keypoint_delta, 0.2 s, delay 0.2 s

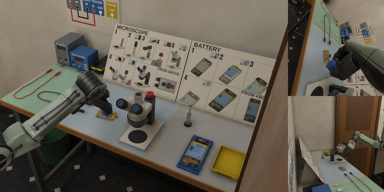R -143 735 927, 41 88 22, -46 -1 89, 35, tips 19 28 148, 32 82 150, 8 83 150, -13 50 70. Base. Camera 863, 1 59 81, 100 -1 0

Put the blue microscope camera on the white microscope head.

R538407506491501497515500475t503533490i497483495m499484494r500501498 B500500500
